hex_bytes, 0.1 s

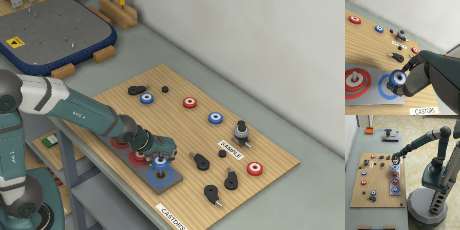R -35 1171 1126, -4 99 16, 97 0 24, 27, tips 15 17 124, 15 73 125, 6 45 63. Base. Camera 1264, 0 66 75, 100 0 0

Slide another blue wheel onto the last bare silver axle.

7EB802875800800800E21800800800800800800800800800800800800
